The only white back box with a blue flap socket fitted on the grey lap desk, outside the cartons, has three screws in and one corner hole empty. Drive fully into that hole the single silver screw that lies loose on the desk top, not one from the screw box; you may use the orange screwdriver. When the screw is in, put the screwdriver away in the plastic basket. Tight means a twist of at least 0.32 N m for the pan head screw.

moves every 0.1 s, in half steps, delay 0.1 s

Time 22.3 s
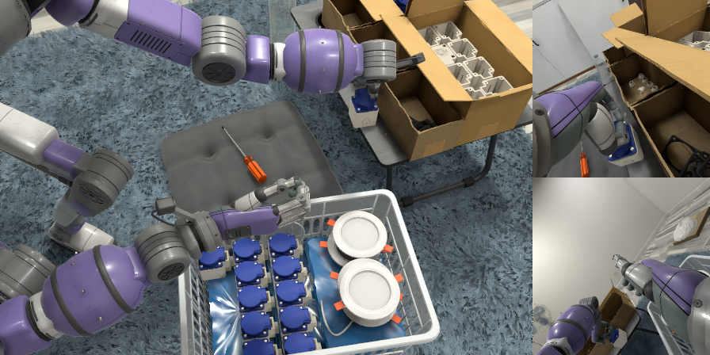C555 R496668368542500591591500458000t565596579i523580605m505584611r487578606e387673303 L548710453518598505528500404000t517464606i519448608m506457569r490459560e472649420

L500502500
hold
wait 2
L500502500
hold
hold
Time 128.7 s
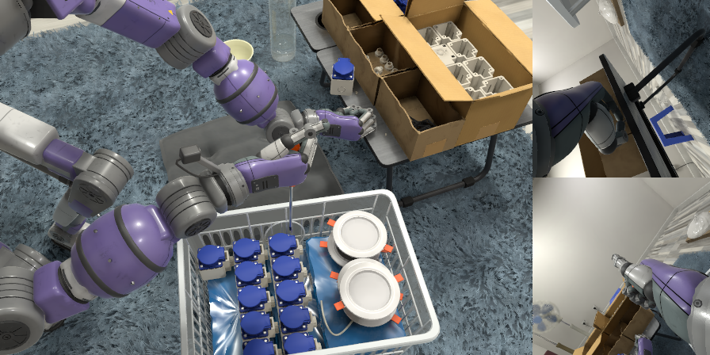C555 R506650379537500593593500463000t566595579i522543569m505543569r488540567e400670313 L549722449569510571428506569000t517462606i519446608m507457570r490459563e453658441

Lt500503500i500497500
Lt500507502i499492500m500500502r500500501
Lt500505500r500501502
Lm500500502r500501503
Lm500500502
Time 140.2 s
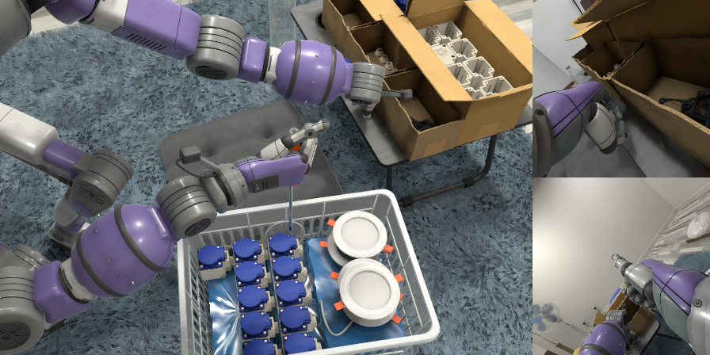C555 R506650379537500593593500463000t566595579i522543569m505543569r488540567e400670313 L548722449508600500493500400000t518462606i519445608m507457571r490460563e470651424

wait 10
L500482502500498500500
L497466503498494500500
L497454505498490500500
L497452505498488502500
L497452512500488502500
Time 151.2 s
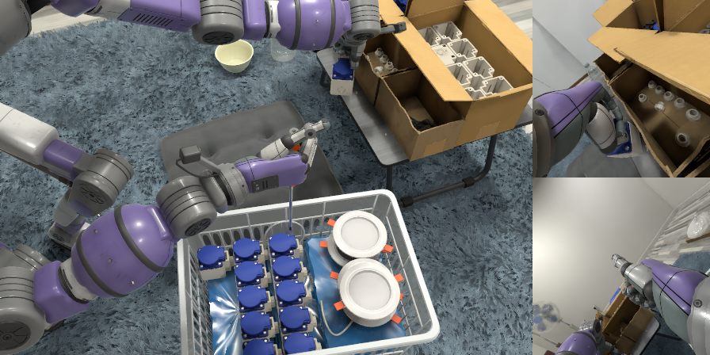C555 R506650379537500593593500463000t566595579i522543569m505543569r488540567e400671313 L541711478503600495514495401000t518462606i519445608m507457571r490460563e471643439

Lt500501500i500499500
Lt500502500i500498500
Lt500503500i500496500
Lm500500502r500500502
hold
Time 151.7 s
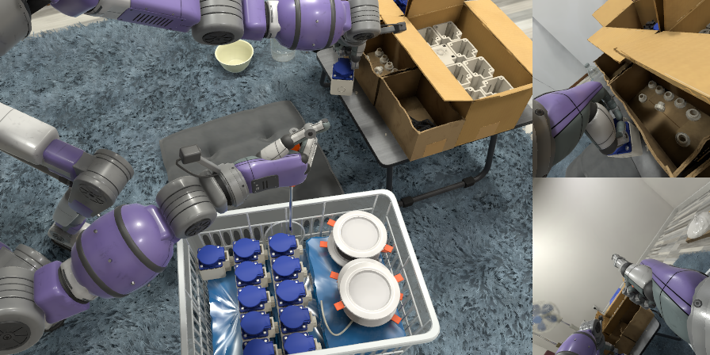C555 R506650379537500593593500463000t566595579i522543569m505543569r488540567e400671313 L541711478503600495514495401000t518464606i519443608m507457571r490460563e471643439

Li500499500m500500503r500500502
hold
Lr500500501
hold
Li499499500
hold
L500492500
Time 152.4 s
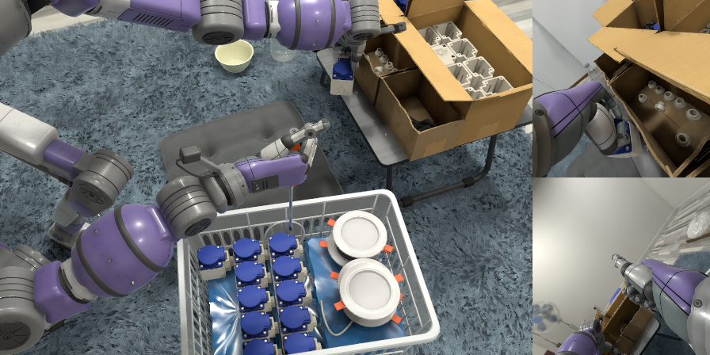C555 R506650379537500593593500463000t566595579i522543569m505543569r488540567e400671313 L541711478503600495514495401002t518465606i518441608m507457574r490460566e471643439

L498480500
L494472499501502496500
L484472497501504488500
L473476492501506478500
L464482488502508470500
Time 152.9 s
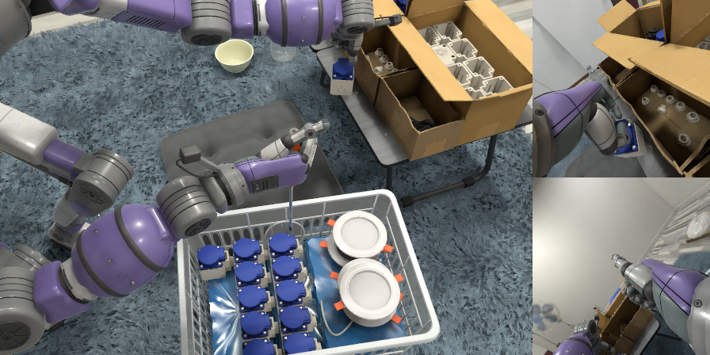C555 R506650379537500593593500463000t566595579i522543569m505543569r488540567e400671313 L538704477512599495511494401002t518465606i518440608m507457574r490460566e460650446

L459490489501510467500
L461494491501510466500
L464496496502510464500
L469502501502510464500e409520521
L474506507501510466500
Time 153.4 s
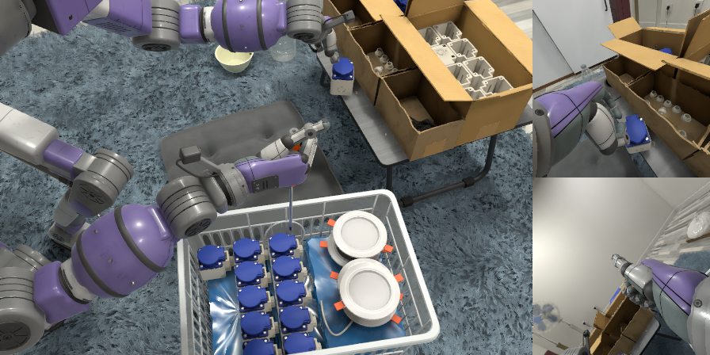C555 R506650379537500593593500463000t566595579i522543569m505543569r488540567e400671313 L529703475542591495500494400002t518465606i518440608m507457574r490460566e433659454

L476510507501510466500
L476510507502510464500
L474512509502510464500
L476510509503508466500
L478510507503508466500
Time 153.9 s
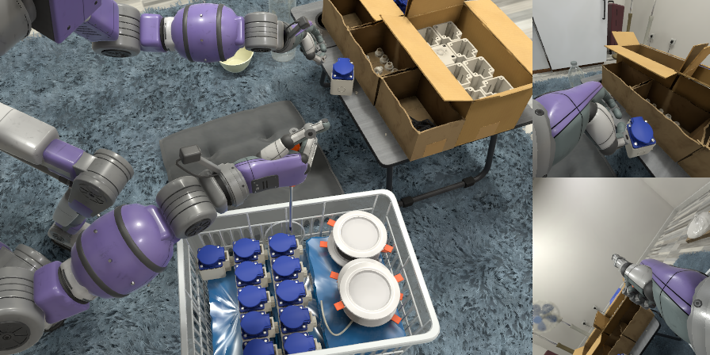C555 R506650379537500593593500463000t566595579i522543569m505543569r488540567e400670313 L524704477567574491490497401002t518465606i518440608m507457574r490460566e414663453

L482508506502508472500
L487506505500506480500
L491504502501502488500
hold
L500500500500500498500
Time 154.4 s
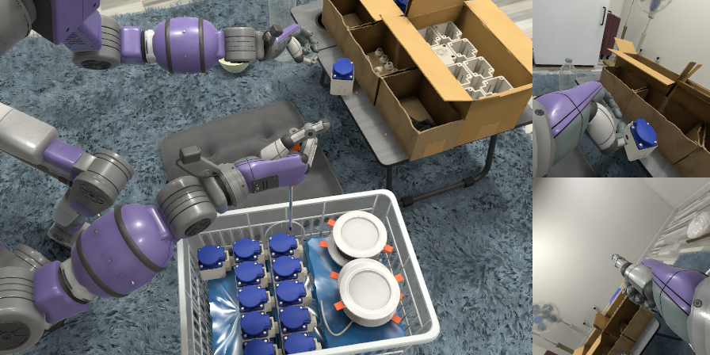C555 R506650379537500593593500463000t566595579i522543569m505543569r488540567e400671313 L521705478578562489485500401002t518465606i518440608m507457574r490460566e407666449

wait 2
Lt500501501i500499502m499500501
Lt500508508i498490511m499501510r500501505
Lt500525517i498474517m498487533r499498526
Lt499538516i501462513m498458547r498472551
Lt500537508i503469505m498445539r498443549
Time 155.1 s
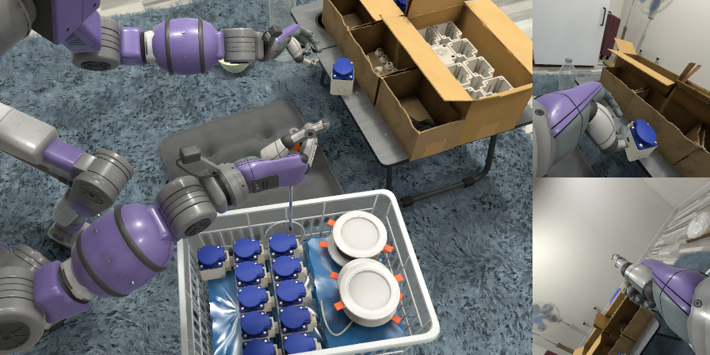C555 R506650379537500593593500463000t566595579i522543569m505543569r488540567e400671313 L521705478578562489485500401029t518481620i516421624m505453597r490461583e407666449

Lt498522500m500456517r499442528
Lt498510498i503492498m500476501r499459505
Lm500487499r500482498
Lr500492498
Lr500497499
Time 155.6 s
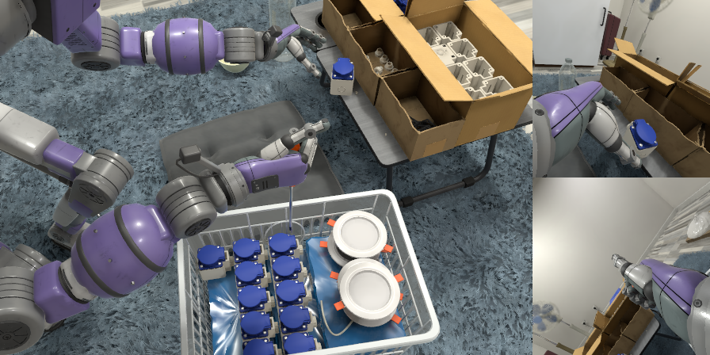C555 R506650379537500593593500463000t566595579i522543569m505543569r488540567e400671313 L521705478578562489485500401096t515512623i521394624m504396625r488395622e407666449

hold
hold
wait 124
L511508498t500493501i500508501m500505500r500506500
L521518496e525504497
L529524496m500505500r500505500
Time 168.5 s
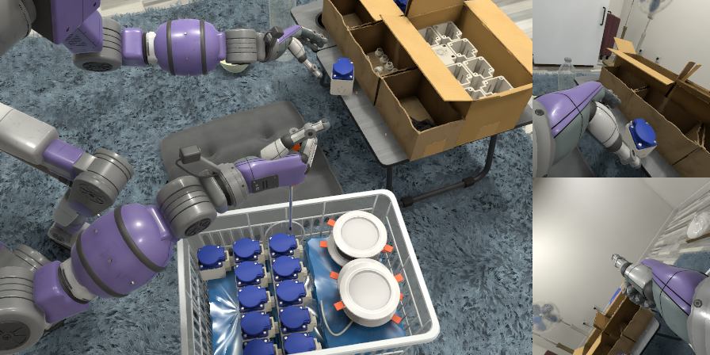C555 R506650379537500593593500463000t566595579i522543569m505543569r488540567e400671313 L524707478578562488485500401093t516507624i521401625m504398625r488398621e409666448

L529522496t499496501i500502501m500501500r500503500
L532524495t500499500i500500501m500503500
L529524496
L531524497t500501500
L529522496
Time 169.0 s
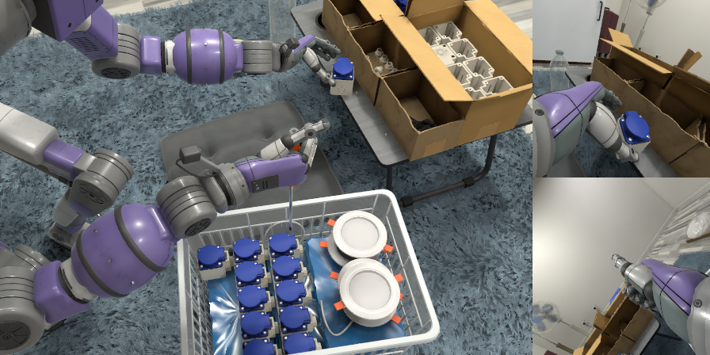C555 R506650379537500593593500463000t566595579i522543569m505543569r488540567e400671313 L532713477578561489485500401088t515504624i521402626m504401625r488401621e419668444

L528520496
L521518496
L513510499
hold
hold
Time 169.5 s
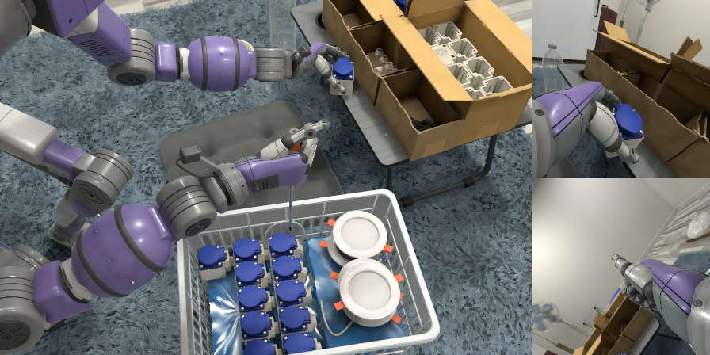C555 R506650379537500593593500463000t566595579i522543569m505543569r488540567e400671313 L536717476578562489485500401089t515505624i521402626m504401625r488401621e425669441

Lt500497500i500501500m500503500r500503500
Lt500495500i500503500m500505500r500506500
Lt500495500m500505500
Lt500495500i500503499m500505500r500506500
Lt500495500i500503499m500505500r500506500
Lt500495500i500504500m500505500r500506500
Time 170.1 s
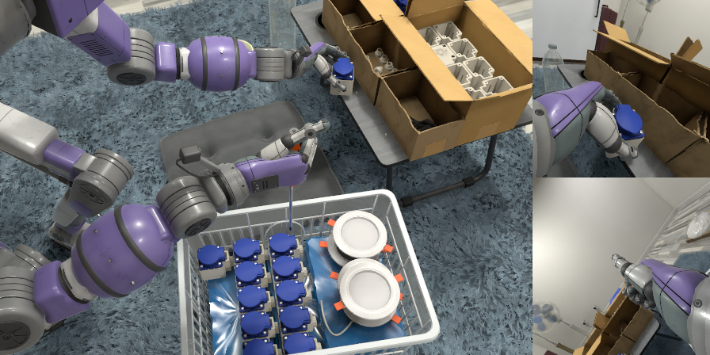C555 R506650379537500593593500463000t566595579i522543569m505543569r488540567e400671313 L536717476578562489485500401075t515498624i521407625m504409625r488409621e425669441

Lt500496500i500506500m500505500r500506500
Lt500501500i500506500m500500501r500501500
Li500505500m500499500
Li501505500m500499500
Li501506500
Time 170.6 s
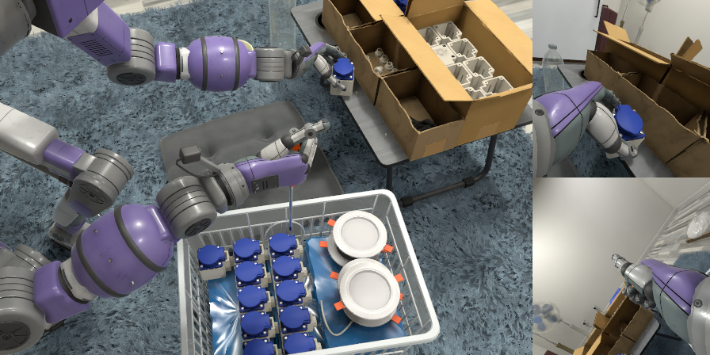C555 R506650379537500593593500463000t566595579i522543569m505543569r488540567e400671313 L536717476578562489485500401071t515498624i521415625m504410625r488412621e425669441

Li500505500
Li500505500
Li500505500
Lt500492501i500504500m500502500r500501500
Lt501477499i499510499m500506499r500503500
Lt502463496i499517497m500510499r500505500
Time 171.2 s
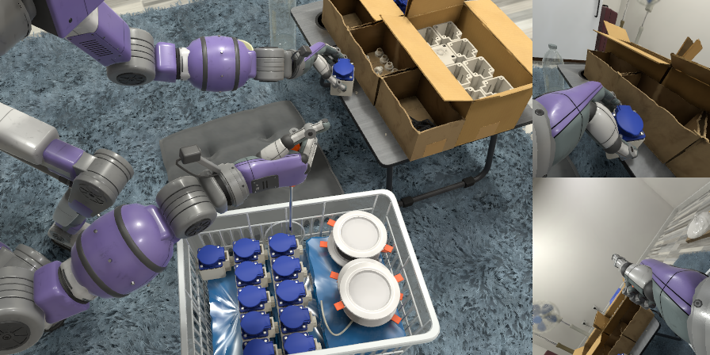C555 R506650379537500593593500463000t566595579i522543569m505543569r488540567e400671313 L536717476578562489485500401067t515497625i521420625m504411625r488412621e425669441

Lt502462495i499520497m500510499r500506500
Lt502463494i500522496m500512499
Li500523496r500505500
Lm500513498r501504500
Lr501504500
hold
R498498498500498500500 L500498500
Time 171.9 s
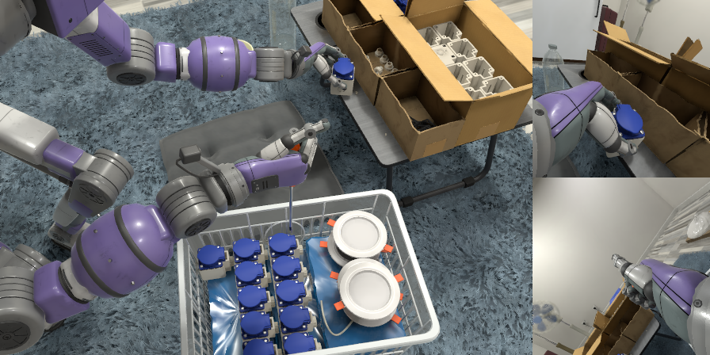C555 R506650379537500593593500463000t566595579i522543569m505543569r488540567e400671313 L536717476578562489485500401064t516494625i522420626m504411625r487416621e425669442

R490492492500492500500 L496484499
R481484482500486500500 L491468496500502500500
R468470470500476498500 L482458488500508500500
R461464463500468498500i500501496 L474458478500516500500e451478547
R465468464500470500500 L473468476500520500500
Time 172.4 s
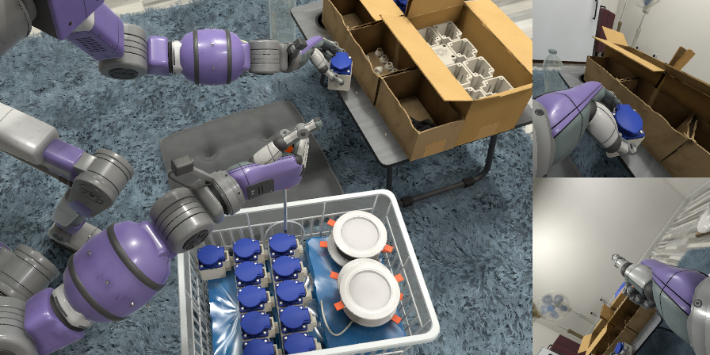C555 R499644374521499598598499479000t566595579i522543569m505543569r488540566e405662292 L533709473577562484480501402064t516494625i522420626m504411625r487417621e417667448

R473476474500476500500 L478482479500520500500
R476480480500480500500 L480488479500518500500
R477480483500482500500 L480488481500516500500
R477478474500482500500m500501495e557336425 L476488478500520500500
R473474463500478500500e552322442 L471484471500526500500
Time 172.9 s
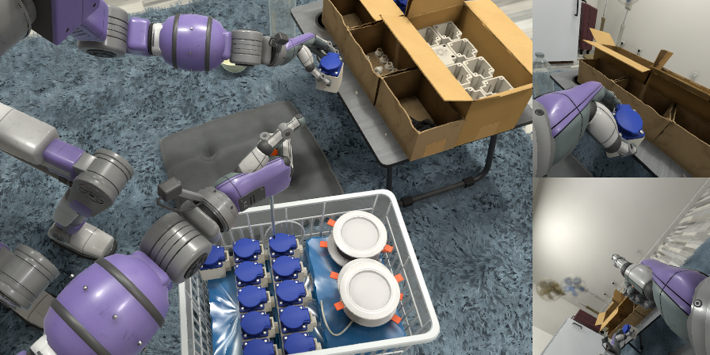C555 R492639368503498600600499497000t566595579i522543569m505543569r488540566e415632268 L527705467573562472464501407064t516494625i522420626m504411625r487417621e409661456

R467468456500472500500e533336460 L466480466500530500500
R458468460500464500500 L461478461498534500500t501463493r501504500
R456470456500460500500 L456478456498538500500
R458476458498458500500i500501495 L457476452500540500500
R460482458498458500500 L458478450500540500500
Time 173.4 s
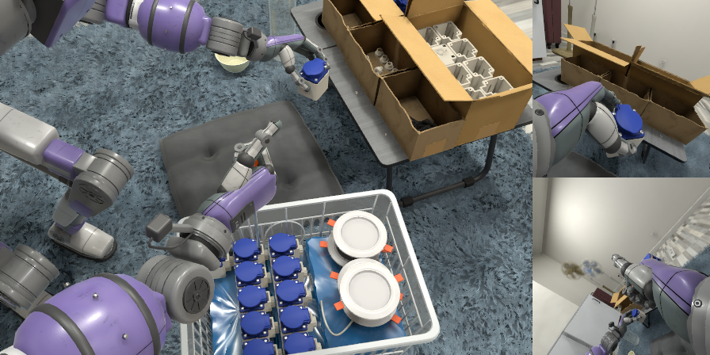C555 R481631356474497597597499526000t566595579i522543569m505543569r488540566e421599263 L516700456561562450437501423064t515494624i522420626m504411625r487417622e400647469

R462492459498458500500 L462482449500540500500
R464498459498458500500 L466484448500538500500
R466500460500458500500 L469488444500540500500
R465500462500460500500 L472492441500540500500
R467500464498462498500 L479496438500538502500
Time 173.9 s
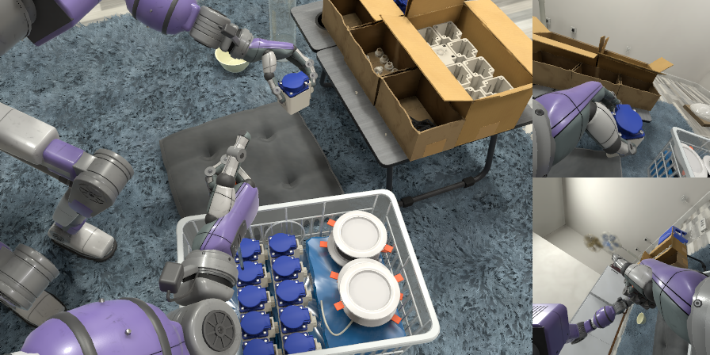C555 R470629345442497582582500558000t566595579i522543569m505543568r488540566e424592266 L506696441540562433413501450064t515494624i522420626m504411625r487417622e402633478

R469500465498462498500 L482498435498540502500
R477500473500470500500 L484500435498538500500
R483502482500480500500 L484502433500538500500
R492500492500490500500 L484502433500538500500
L484500431500540500500
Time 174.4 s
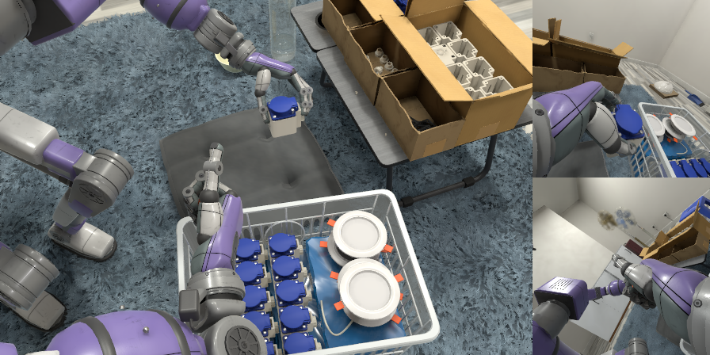C555 R464629337426498567567500574000t566595579i522543569m505543568r488540566e426592268 L500696422514562423401500483064t515494624i522420626m504411625r487417622e415626482

L484500431500540500500
L483500429500540500500
L484502433500538500500e565488494
L484502431500540500500e570490489
L484500431500538502500e569494484
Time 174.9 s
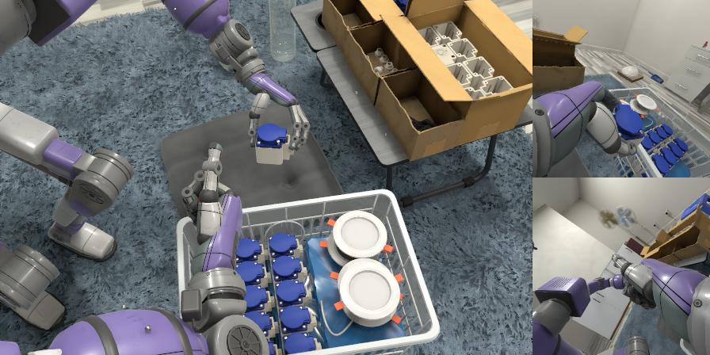C555 R464629338425498567567500575000t566595579i522543569m505543568r488540566e426592269 L494697404485562423402501520064t515494624i522420626m504411625r487417622e432622481

L484500431500538500500e570494480
R500500500 L484500431500538500500e567500476
L488500434500538500500e559508472
L490500434502538500500e552518468
L491498430502538500500
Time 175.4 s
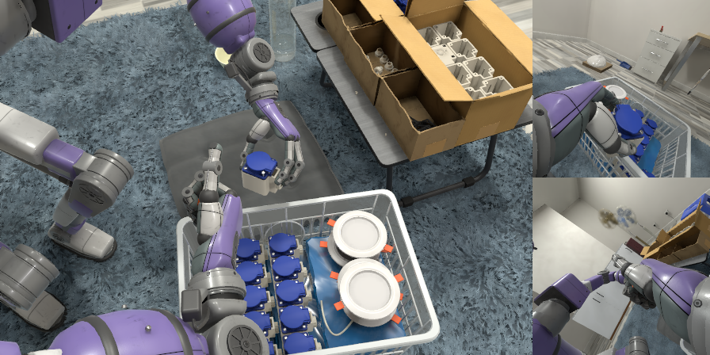C555 R464629338425498567567500575000t566595579i522543569m505543568r488540566e426592269 L489697386459562433414500552064t515494624i522420626m504411625r487417622e448624474

L493498431500538500500
L495498431500538500500
L497500432500540500500
L497498432500540498500
L495498429500540498500
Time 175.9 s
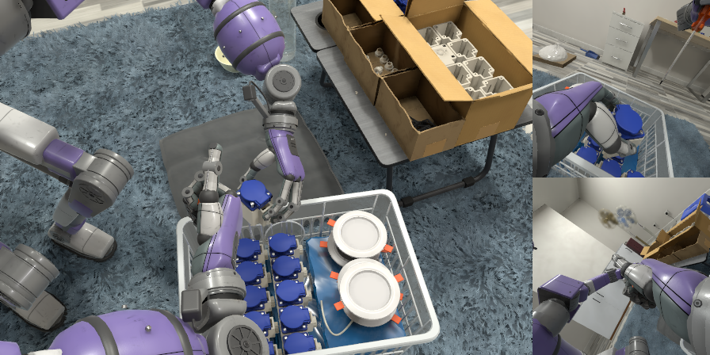C555 R464629338425498567567500575000t566595579i522543569m505543568r488540566e426592269 L486697369438562451438500579064t515494624i522420626m504411625r487417622e460634461

L495498431500538500500
L497498432500538500500
L497498432500538500500i498523495m500512499r502505499
L494500433500536500500
L492500433500536500500
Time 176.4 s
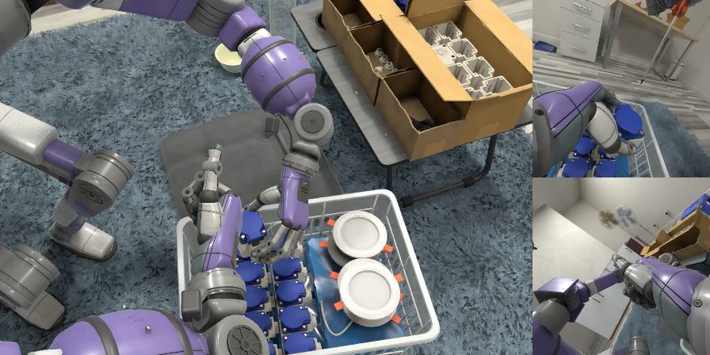C555 R464629338425498567567500575000t566595579i522543569m505543568r488540566e426592269 L484697352425561476469500595064t515494624i521420625m504411625r487417621e471642439

L493500431500538500500
L495500431500538498500
L494500433498538498500
L493500437500536500500
L495498450500528500500
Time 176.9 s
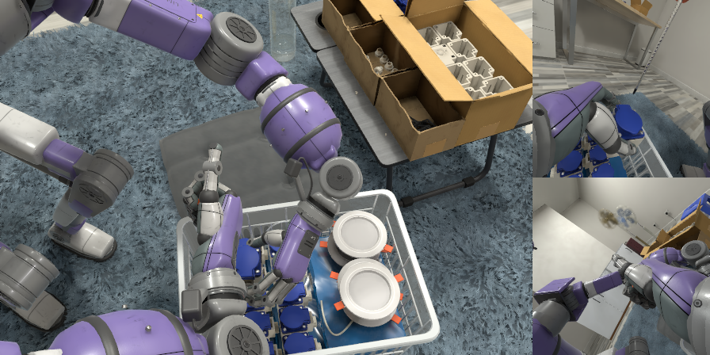C555 R464629338425498567567500575000t566595579i522543569m505543568r488540566e426592269 L482697335421561503503500600064t515495624i521420625m504411625r487417621e477644409

L496498462500520498500
L498500483500510498500
hold
hold
hold
R498502498500492498500
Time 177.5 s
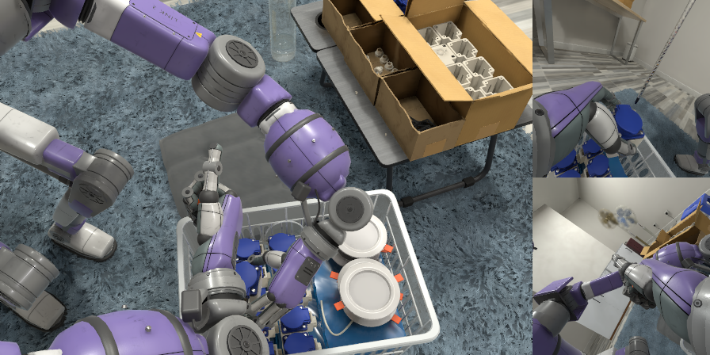C555 R464629338425498567567500575000t566595579i522543569m505543568r488540566e426592268 L481697331422562510513500599064t515495624i521420625m504411625r487417621e478643399

R495502497500484498500
R495504495500478500500e523502527
R493504492500476500500
R496506491500474500500
R494506490500472500500
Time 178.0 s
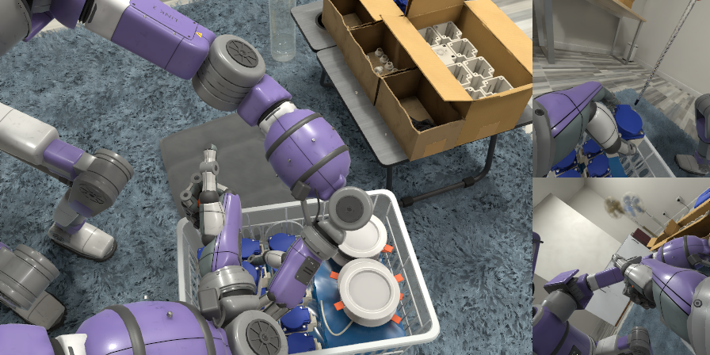C555 R462630336416498554554499584000t566595579i522543569m505543568r488540566e432594275 L481697331422562510513500599064t515495624i521420625m504411625r487417621e478643399

R495506493500470500500e522526531
R495504493500472500500
R496504491500476500500
R497502493500482500500
R498502498500490500500
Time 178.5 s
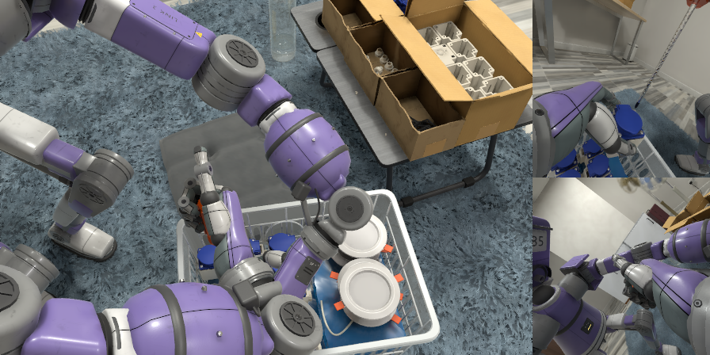C555 R460632332405498532532499595000t566595579i522543569m505543568r488540566e437600282 L481697331422562510513500599064t515495624i521420625m504411625r487417621e478643399

hold
R500500500
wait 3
R500502500
hold
R500502500
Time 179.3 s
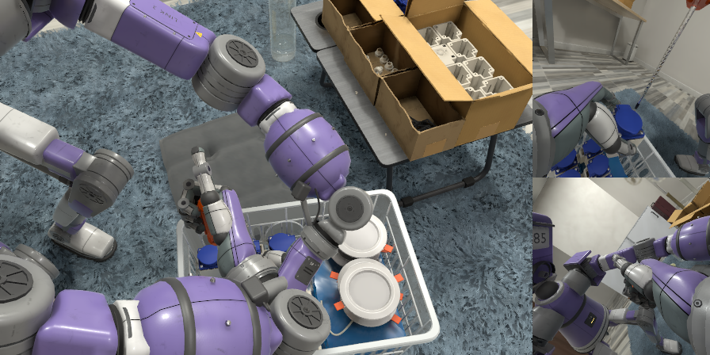C555 R460632332404497529530499596000t566595579i522543569m505543568r488540566e438600283 L481697331422562510513500599064t515495624i521420625m504411625r487417621e478643399

R502502500
hold
hold
R500500500
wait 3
R500502500
R500504500
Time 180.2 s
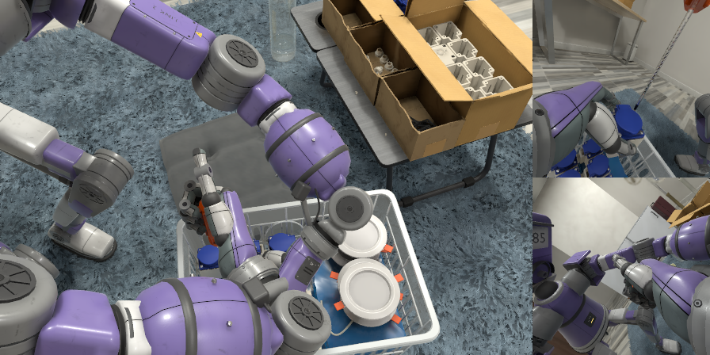C555 R461633332404497530530499596000t566595579i522543569m505543568r488540566e438601283 L481697331422562510513500599064t515495624i521420625m504411625r487417621e478643399

hold
R498504500
hold
hold
hold
R500502502500504500500
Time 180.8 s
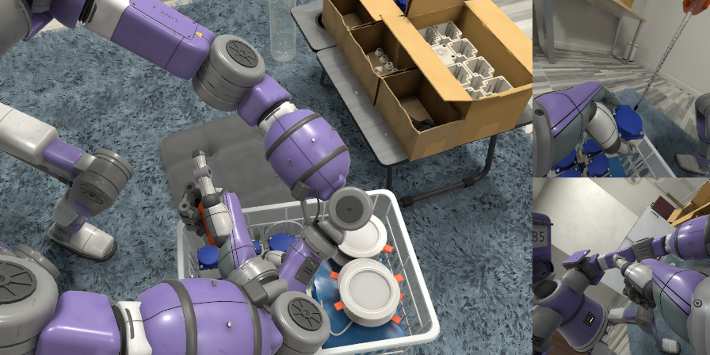C555 R460633332404498529530499596000t567595579i522543569m505543568r488540566e438601283 L481697331422562510513500599064t514495624i520420625m504411625r487416621e478643399

R500500502500506500500
R498500500500502500500
R497500497500496500500
R498502498
hold
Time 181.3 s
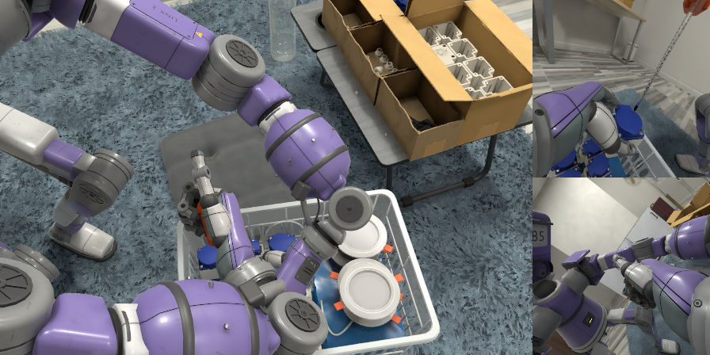C555 R460633332405498530530499595000t567595579i522542569m505543568r488540566e437601283 L481697331422562510513500599064t514495624i520420625m504411626r487416621e478643399

hold
R498500500
hold
R498500498
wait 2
R498500500
hold
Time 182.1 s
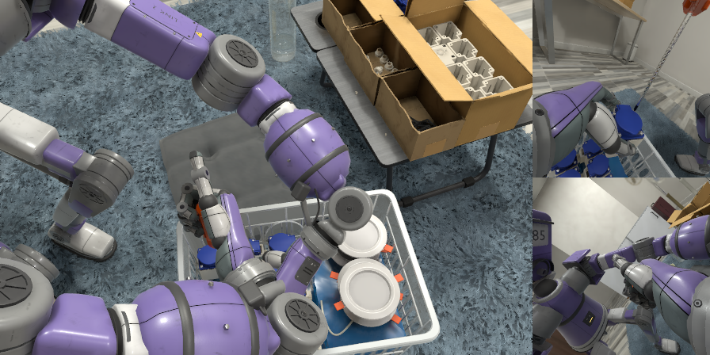C555 R460633332405498530530499595000t567595579i522542569m505543568r488540566e437601282 L481697331422562510513500599064t514495624i520420625m504411626r487416621e478643399

hold
Lt504463494
R500502502
hold
R497500503
R498500502
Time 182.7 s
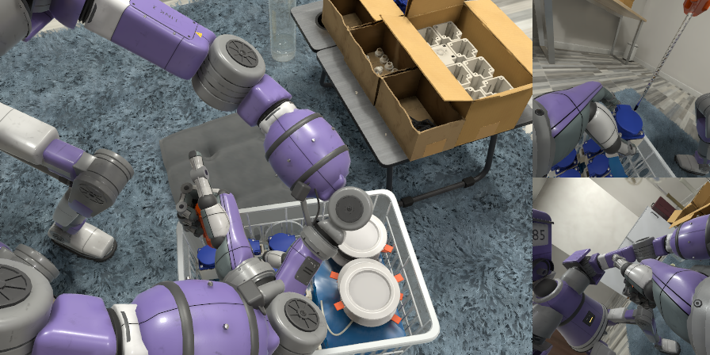C555 R459634332405499530530499595000t567595579i522542569m505543568r488540566e437600282 L481697331422562510513500599064t515495624i520420625m504411626r487417621e478643399

hold
hold
R501502504500508502500
R501502506500514502500
R499500506500516502500
